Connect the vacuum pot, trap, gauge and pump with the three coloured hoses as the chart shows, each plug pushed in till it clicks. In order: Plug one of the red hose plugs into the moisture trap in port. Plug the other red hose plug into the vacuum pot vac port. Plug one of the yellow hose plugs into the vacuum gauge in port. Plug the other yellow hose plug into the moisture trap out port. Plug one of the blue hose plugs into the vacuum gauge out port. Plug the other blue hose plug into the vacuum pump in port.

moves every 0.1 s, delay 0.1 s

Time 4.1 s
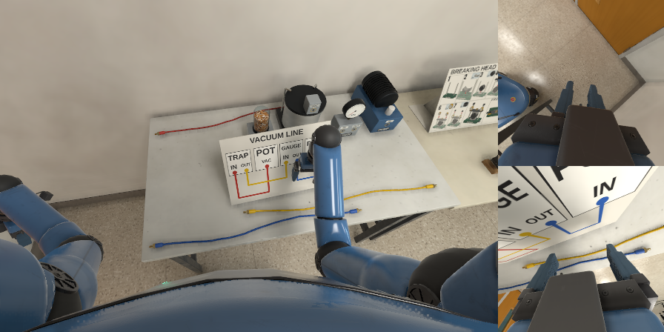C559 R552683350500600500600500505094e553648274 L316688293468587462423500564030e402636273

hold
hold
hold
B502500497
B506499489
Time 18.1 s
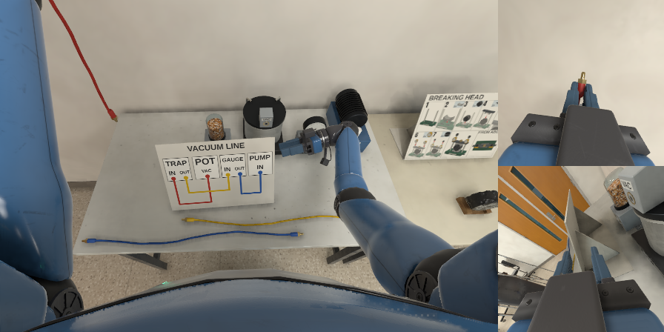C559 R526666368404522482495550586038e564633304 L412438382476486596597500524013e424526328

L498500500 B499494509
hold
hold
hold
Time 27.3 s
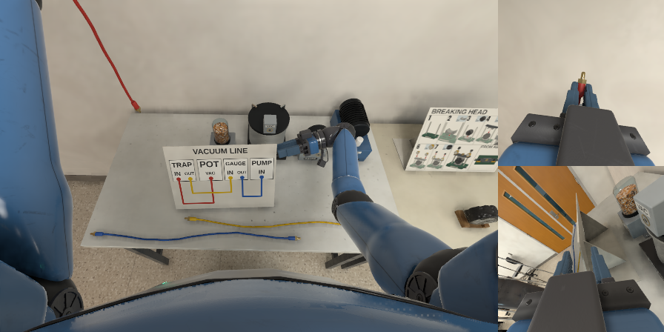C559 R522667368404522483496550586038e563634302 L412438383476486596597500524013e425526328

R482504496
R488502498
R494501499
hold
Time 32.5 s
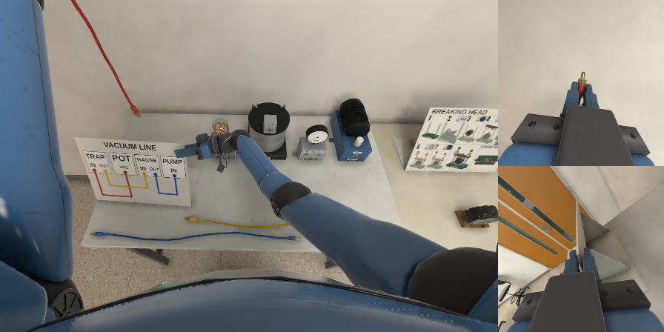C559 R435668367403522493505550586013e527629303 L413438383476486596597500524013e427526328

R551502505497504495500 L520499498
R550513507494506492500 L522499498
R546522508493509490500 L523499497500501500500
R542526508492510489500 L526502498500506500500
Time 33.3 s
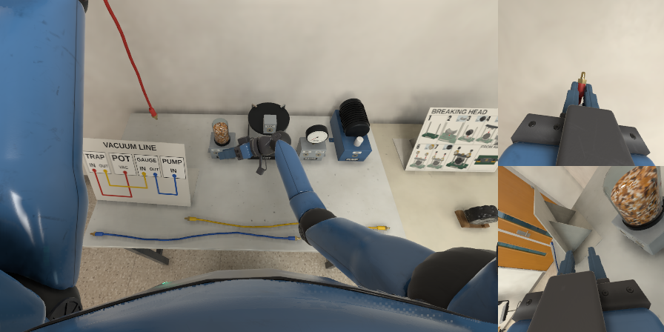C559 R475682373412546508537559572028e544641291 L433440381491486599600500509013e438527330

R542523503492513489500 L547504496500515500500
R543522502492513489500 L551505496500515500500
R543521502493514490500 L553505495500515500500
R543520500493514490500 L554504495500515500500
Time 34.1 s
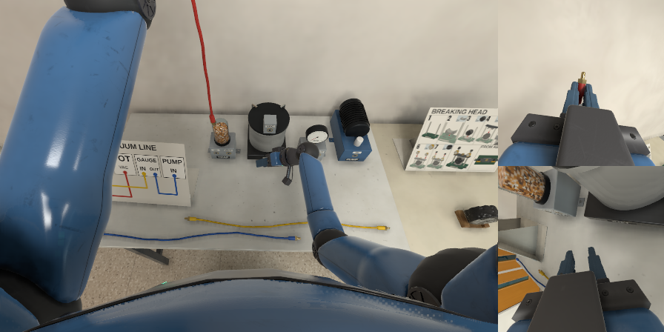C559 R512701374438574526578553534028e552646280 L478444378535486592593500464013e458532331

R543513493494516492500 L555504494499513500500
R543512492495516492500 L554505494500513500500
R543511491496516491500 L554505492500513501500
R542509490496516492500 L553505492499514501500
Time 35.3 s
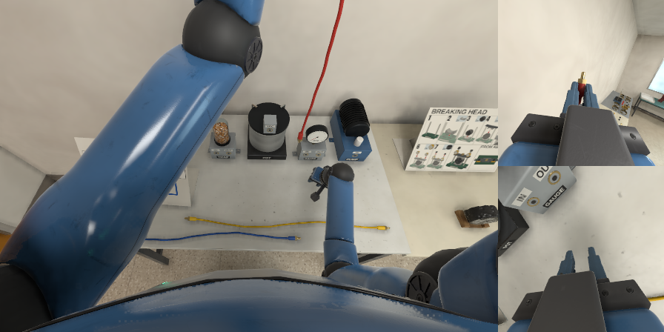C559 R569712360494593537588522459028e555650261 L548458369582490556557500418013e491542322

R537498479499517492500 L545529489500511500500
R536497477499517492500 L544529490500511500500
R535495476499517493500 L544530490500511500500
R534494475500517493500 L542530489500511500500
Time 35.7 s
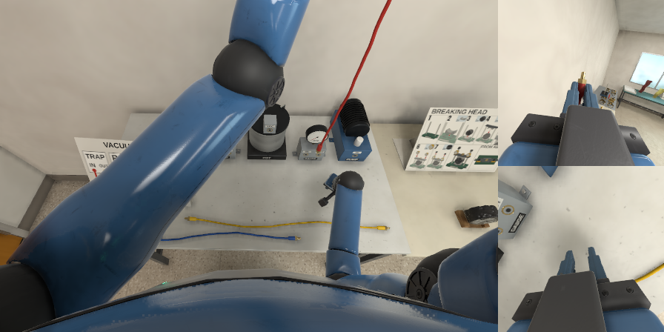C559 R586711351514593534576511437028e554651254 L568471365590490542542500409013e499552318

R534494474500517492500 L540530490500511500500
R533492473501517491500 L537530490500511500500
R531490472501517491500 L533530490500511500500
R529489471501517492500 L528530490500511500500
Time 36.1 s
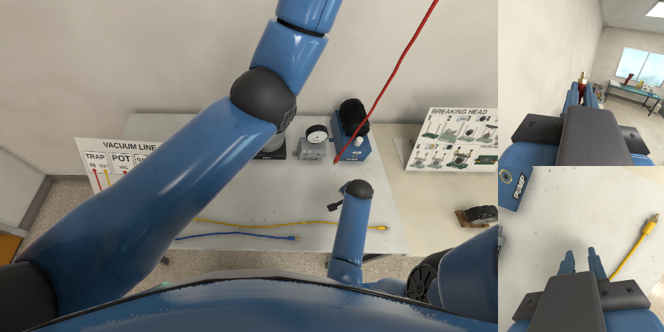C559 R601708339533590528558504419028e552651249 L586484361596490526527500404013e504559315

R528488471501516492500 L523530491500511500500
R526488472501515492500 L518533492500511500500
R523489475501514492500 L513537492500512500500
R517492480501511494500 L507543493500514501500
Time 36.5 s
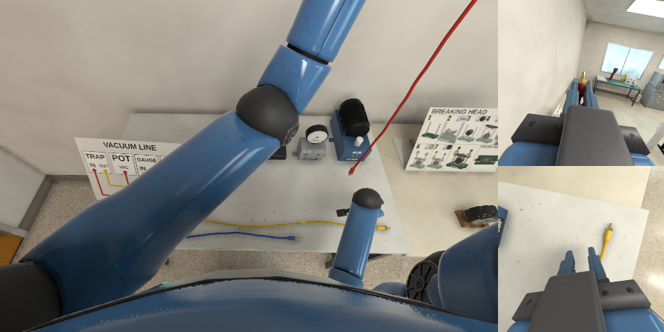C559 R613703327549585520537500407028e549651244 L598499357599490510510500401013e505566313

R512494486501507496500 L502548494500514502500
R506496493500504497500 L495548495500511502500
L490546495500508503500
R499500500500500500500 L485538496500504504500
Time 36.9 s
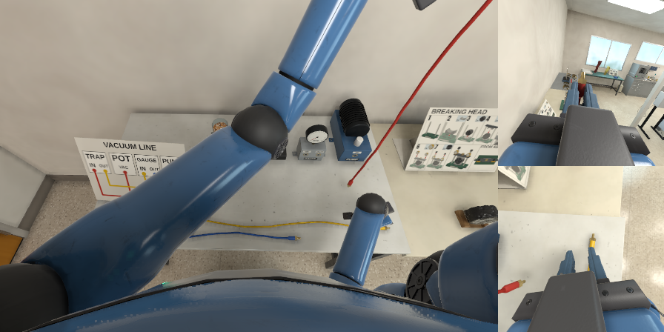C559 R619700320557581514525500403028e548650241 L599519354599492491491500400013e502577314

L481530498501500504500
L476524499501497504500
L472521500500495504500
L467521501500494504500
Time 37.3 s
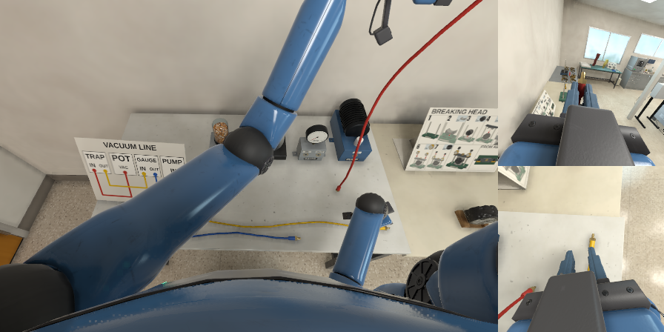C559 R619700320557581514525500403028e548650241 L591534353599498490490500400013e497591314

L464523501500495504500
L461526501500496505500
L460530501500498505500
L459533501501499504500
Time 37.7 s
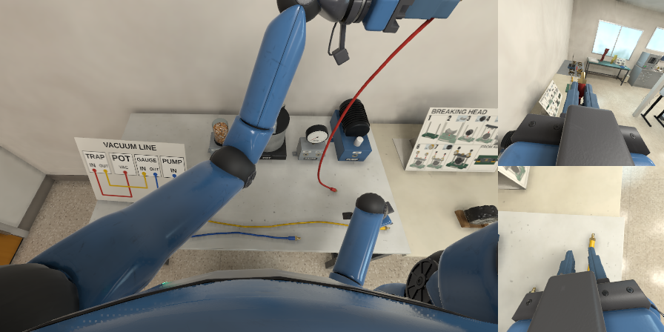C559 R619700320557581514525500403028e548650241 L575544354600504498498500400013e489604312

L458535500500500504500
L459536500500500505500
L460537500500500505500
L460537500500501505500
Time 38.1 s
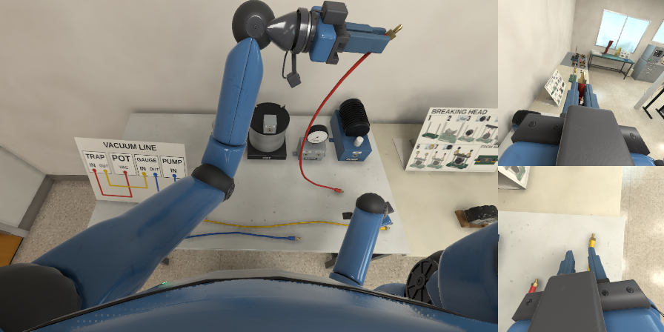C559 R619700320557581514525499403028e548650241 L557560354599511500500500400013e477616310

L460537499500501505500
L460537500500500505500
L461537500500499506500
L461537500500499506500
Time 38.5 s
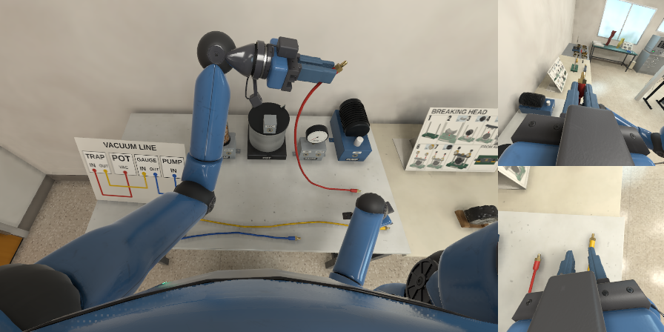C559 R619700320557581514525500403028e548650241 L539576353598518500500500400013e465627304

L461537500500499506500
L462537500500500506500
L462537500500500506500
L462537500500499505500
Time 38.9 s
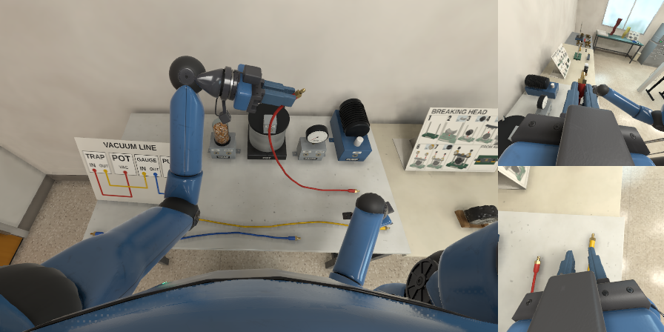C559 R619700320557581514525500403028e548650242 L522593353596526501501500400013e455634297

L462536499500498505500
L462536499500498504500
L464533500500498503500
L478520500
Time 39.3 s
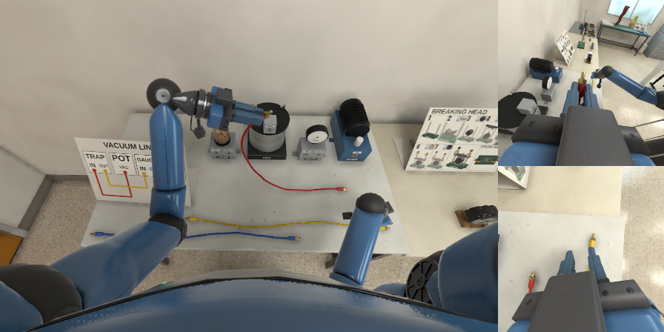C559 R619700320557581514525499403028e548650241 L504609353594533504504500400013e447640288

L494507500
L501501500
hold
hold
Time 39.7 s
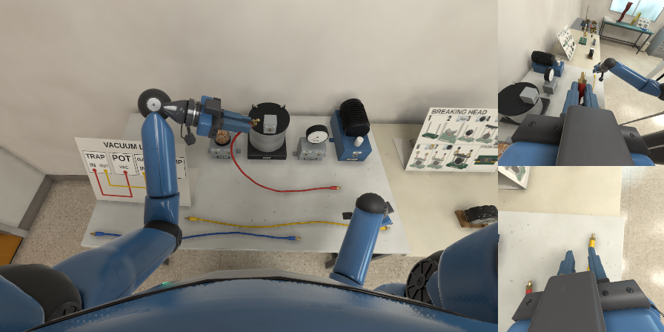C559 R619700320557581514525499403028e548650242 L499615353594534505505500400013e445642286

hold
R500500499 L482514500500499500500
R499501499 L465530500500498500500
R499501499 L461535500500498499500
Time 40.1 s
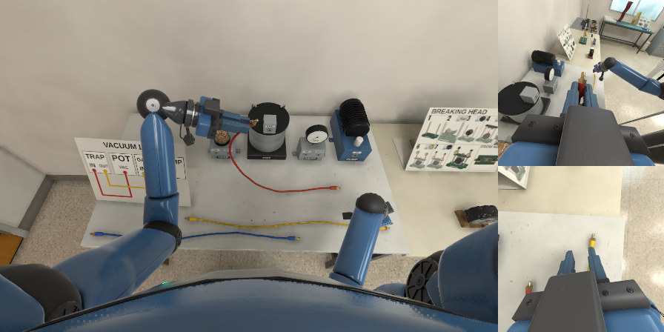C559 R619701320557581514525500403028e548650241 L496617353594535505505500400013e443642284

R499500500501500500500 L463533500500498500500
R500500500 L470528500500498501500
L478521500500498501500
L489512500
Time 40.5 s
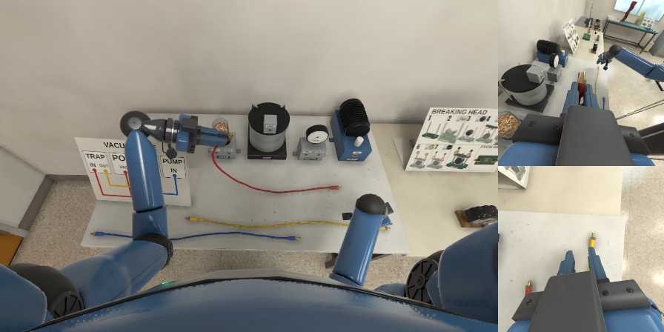C559 R619701320557581515525500403028e548650241 L480632353594534508509500400013e439645277

hold
L500500500
hold
hold
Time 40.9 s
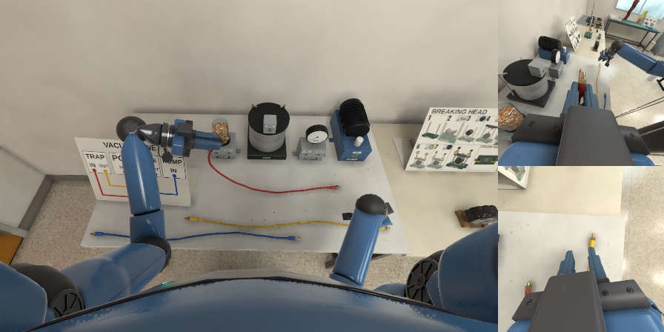C559 R619701320557581515525500403028e548650241 L477635353594534509509500400013e438646276

R494501507500501500500
R485503518499503501500
R478504528499505502500
R472506535500506503500
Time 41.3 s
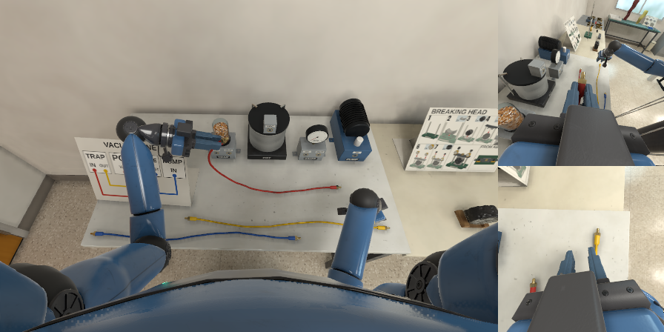C559 R616702324557581513523500403028e550651244 L477635353594534509509500400013e438646276

R469507538500506503500
R469506538499506504500
R469506537499506504500
R469506537500506503500
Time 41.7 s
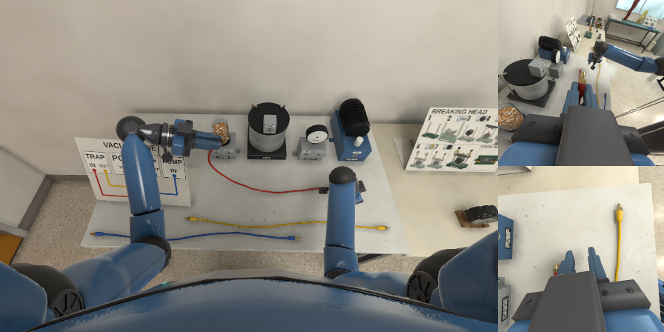C559 R601705342554584507513500401028e554651257 L477635353594534509510500400013e438646276

R472505534500506503500
R476504529500505503500
R482504522500503502500
R488502514500502502500
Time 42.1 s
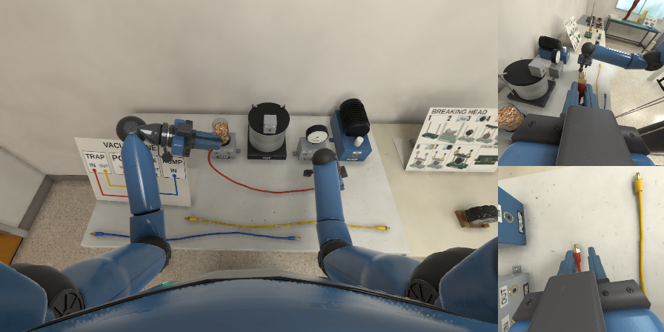C559 R589707356551586502504500400028e555648274 L477635353594534509510500400013e438646276

R493501507
hold
hold
hold
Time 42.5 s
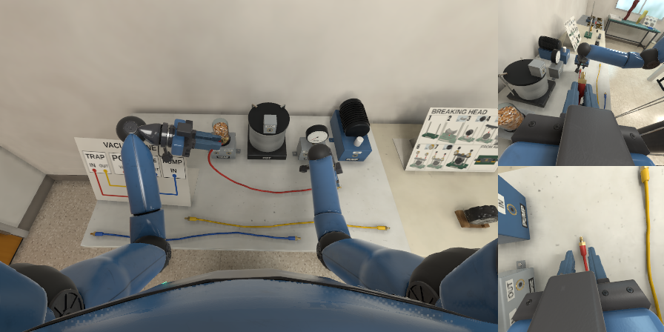C559 R587708359550586501503500400028e554646279 L477635353594534509509500400013e438646276

hold
hold
R501501500
R503509500500501500500
R506519500501502500500
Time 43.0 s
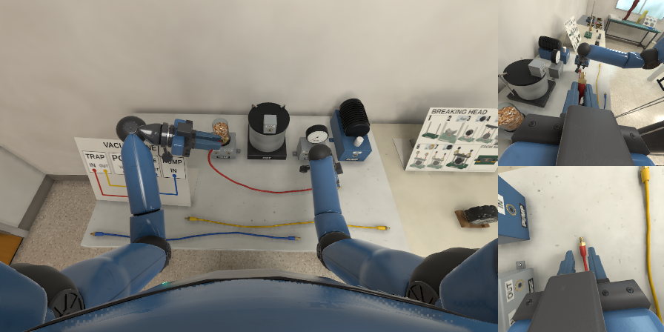C559 R587709359550587501503500400028e554646279 L477635353594534509509500400013e438646276

R506523499501502500500
R504521499
R502516500
R500511500
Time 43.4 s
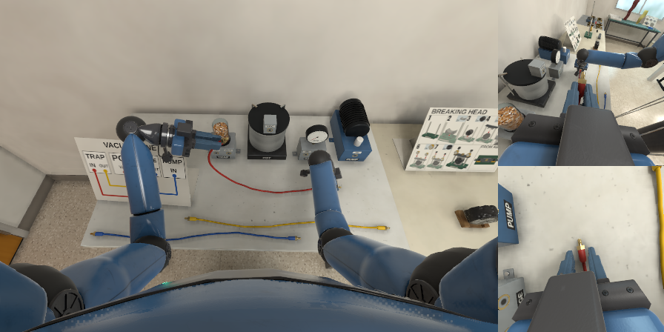C559 R589717358550587500501500400028e555646281 L477635353594534509510500400013e438646276

hold
hold
R500500500500500500472
hold
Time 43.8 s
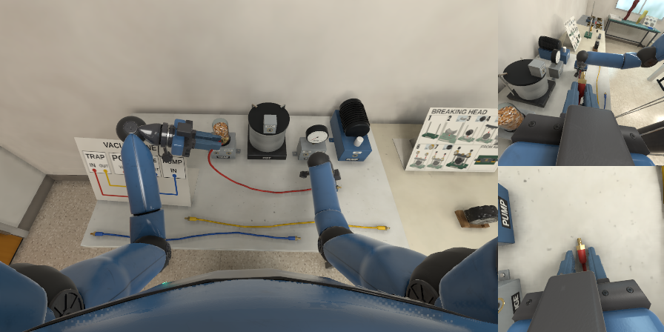C559 R589720358550587501501500400028e555645282 L477635353594534509509500400013e438646276

hold
hold
hold
hold
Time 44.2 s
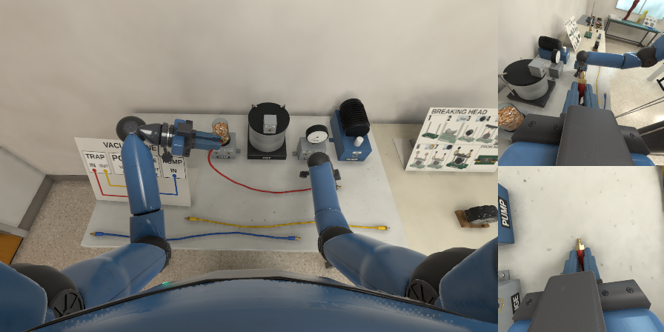C559 R589720359550586500501500400015e555645282 L477635353594534509509500400013e438646276

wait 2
R496484499 L501507503498495502500
R490468500500499500500 L502516506496490504500
R484465503500493500500 L503521507495487505500
R479468506500486500500 L504524507494486505500
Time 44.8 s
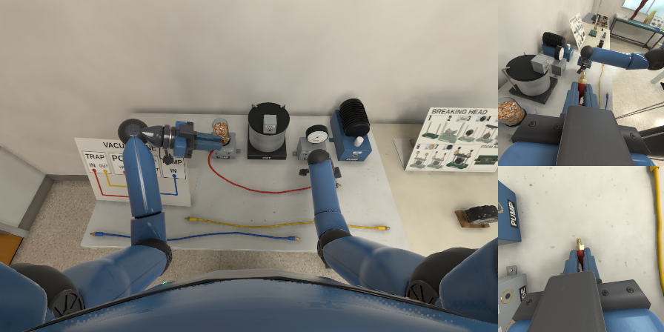C559 R587714358550587501501500400014e554646279 L478638354592537515517497401013e439646273

R478474507500483500500 L504525508494485506500
R478479508499482500500 L503526509494484506500
R478482508499481500500 L503526509494484506500
R479482508500481500500 L502526509494484506500
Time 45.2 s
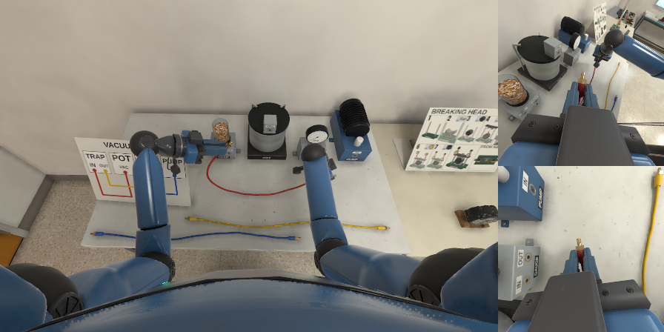C559 R578702362548587513525500403014e552648275 L479650358583547530539490408013e442649266

R478482508500482500500 L502526509494484506500
R478481508500482500500 L503526508494484506500
R478482507500482501500 L502526507494484506500
R478482507500482501500 L502526507494484506500
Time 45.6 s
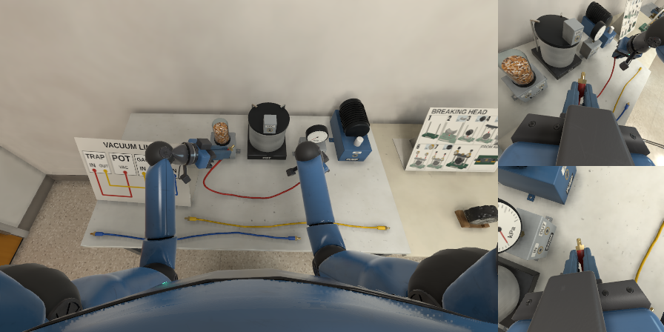C559 R568693365543586526552500414014e551649271 L480661362569557544561487422013e444650260

R478482507500481500500 L502525507494484506500
R477482508500481500500 L502526507493485506500
R477482508500482500500 L501526507493485506500
R478482507500482500500 L501525507494484506500
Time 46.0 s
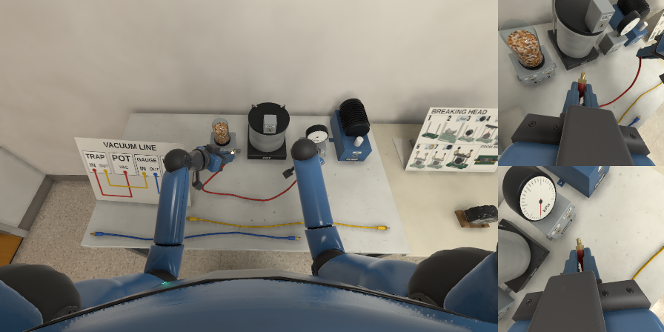C559 R558686368534587537574500433014e550649269 L481673366552568552579486440013e446650257

R477482507499482501500 L502525507494484506500
R477481507499482501500 L502525506494484506500
R477481507500481500500 L501525506494485506500
R477482506500481500500 L501525506494485506500
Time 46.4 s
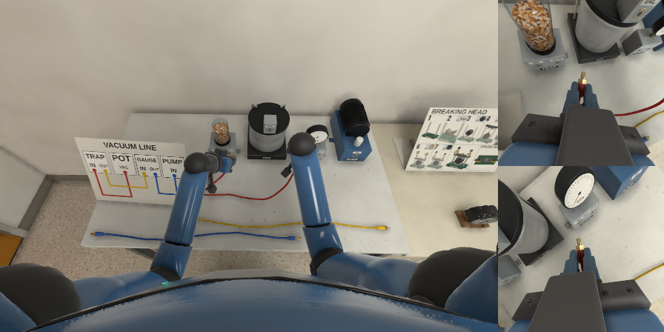C559 R548677371522587544590500456014e549649270 L482685369532577556592489462013e448650259

R477482506500482500500 L502525506494484506500
R477482506500482501500 L502524505494485506500
R480484506500484501500 L501520504495487505500
R484487504500487500500 L501517503496489504500
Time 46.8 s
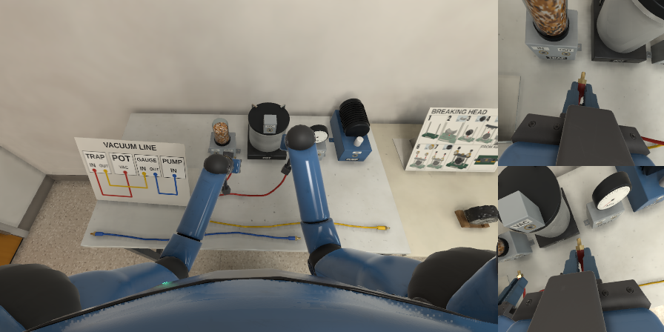C559 R537669374508587549599500483014e548648273 L483696372512584553599495485013e451649264

R488490503500490500500 L501513502497492503500
R492493502500494500500 L500507501498495502500
R496496500 L500503500
L500500500499499500500
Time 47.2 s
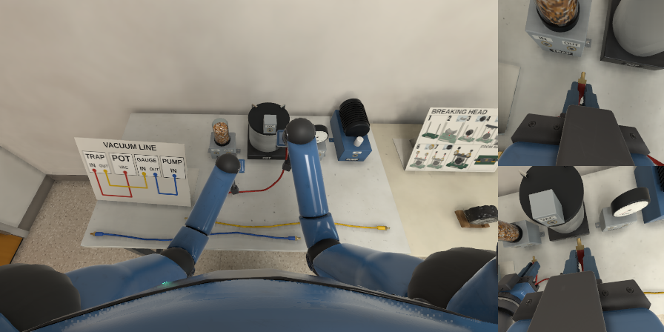C559 R532665376501587549600500498014e547647276 L483702373501587550600500498013e454647269

hold
hold
L500500500
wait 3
R491505504500499500500 L490503502
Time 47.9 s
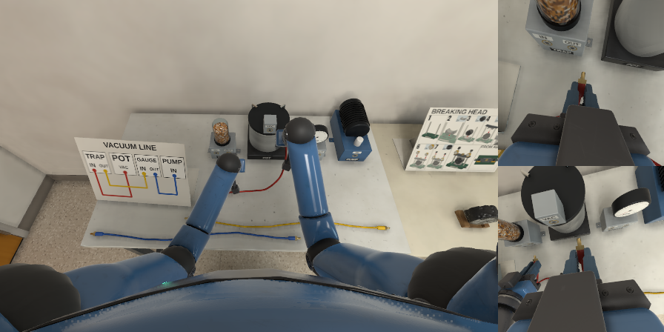C559 R532665375501587549600500498014e547647276 L483702373501587549600500499013e454647269

R482509508 L480506505
R477510510 L474508507
R476511511 L472508508501500500500
R479511513 L472508508
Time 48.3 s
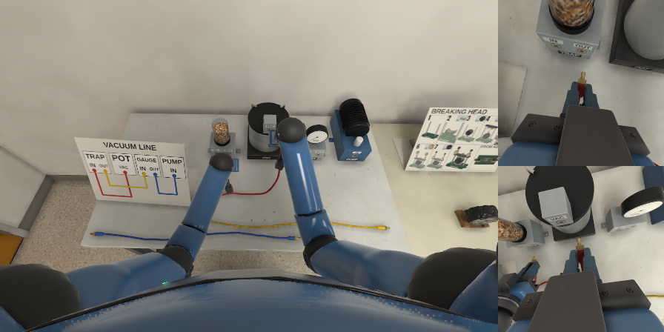C559 R525668378501587549600500499014e545646278 L476705375501587549600500499013e452647270

R484509516500499501500 L474508509
R492505515 L477507511
R498502513 L481506514
R501501510 L489505515
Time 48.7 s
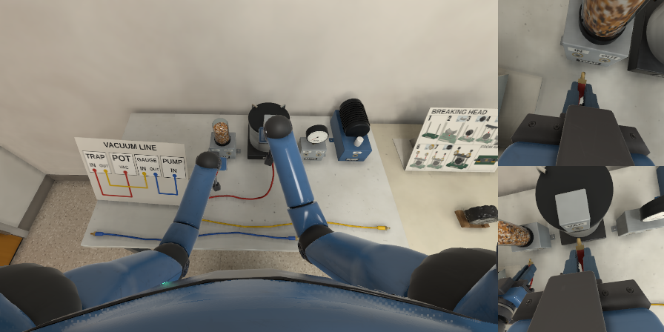C559 R518672385500587549600500500014e542644283 L464708379501587550600500499013e450647272

R501499507 L497502514
R500499505 L500501510
R500499505 L501499507
R500499505 L500499504
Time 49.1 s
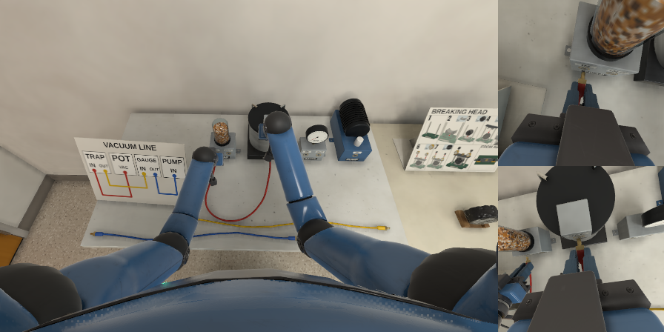C559 R518673388499587549600501500014e541643286 L461710385501587550600500499013e450645278

R500499505 L500499504
L500499505
L500500506
hold
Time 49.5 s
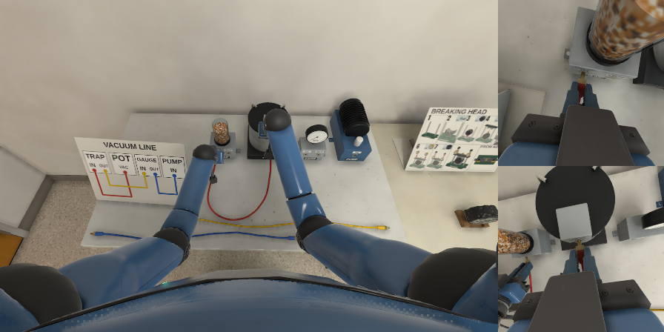C559 R518673390500588548600500500014e541642288 L461710387501587550600500499013e450644280

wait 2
L500500506
L500499506
L500499505
L500500505
L500500504
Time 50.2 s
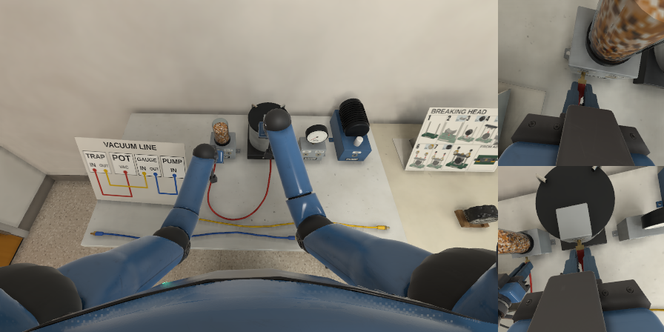C559 R518673391500587548600500500014e541642289 L461710387501587549600500499013e450644281

L499500504
L499499504
hold
L499498504
hold
L500497504
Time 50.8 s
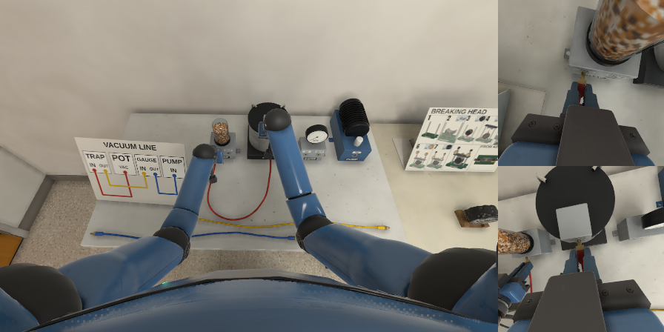C559 R518673390500588548600500500014e541642289 L461710387501587549600500499013e450644281

L501498505
hold
L502499504
L502500504
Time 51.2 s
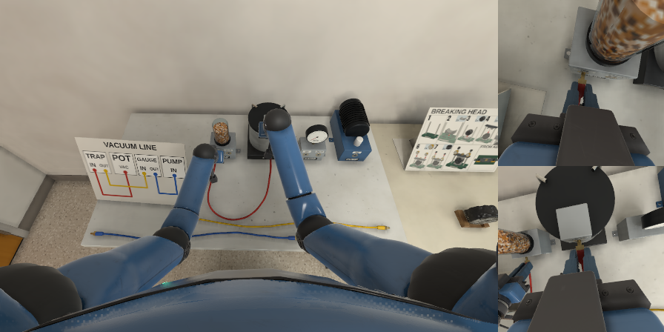C559 R518673391500587548600500500014e541642289 L461710387500587549600500499013e450644281

hold
L501501505
L500501504
L499501504
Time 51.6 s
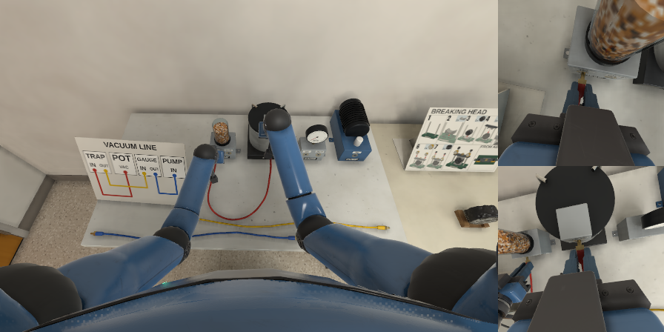C559 R518673391500587548600500500014e541642289 L462710387500587549600500499013e450644281

L498501504
L497500504
hold
L500499502
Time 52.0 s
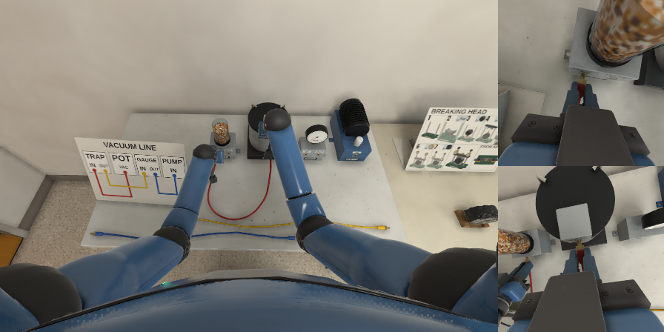C559 R518673390500588548600500500014e541642288 L461710388501587549600500499013e450644281

L500499503
hold
L500499504
R499499502
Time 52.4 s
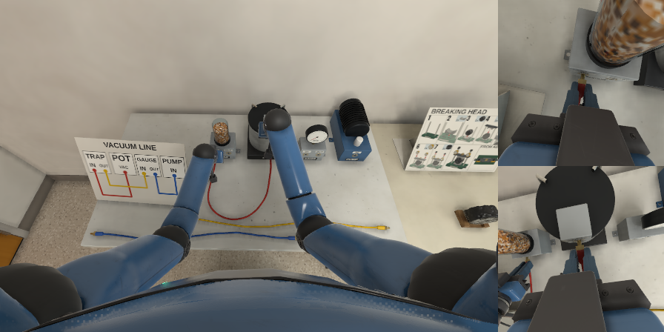C559 R518673390500587548600500500014e541642288 L461710388501587549600500499013e450644282

L500499504
L500499504502501499500
L500499505
hold
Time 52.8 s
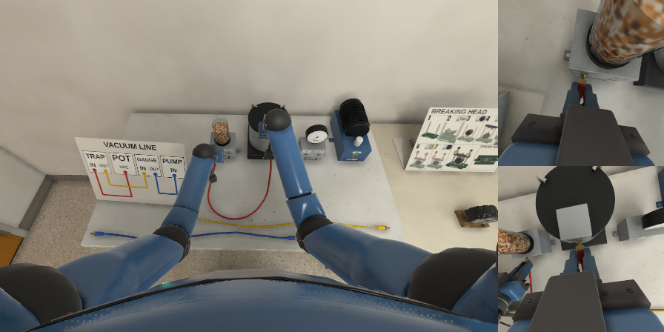C559 R518673391500587549600500500014e541642289 L461710388502587550600499498013e450643282

L500499505
L500499504
L500499504
hold
L501499505
hold
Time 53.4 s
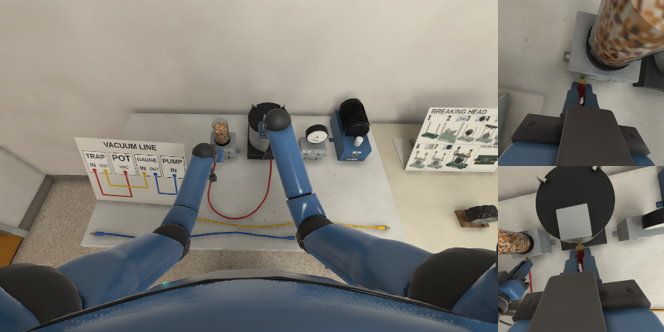C559 R518673391500587549600500500014e541642289 L461710389502587550600499498013e450643283

hold
L500499504
R500500501500500500500 L500501501500500500500
hold
hold
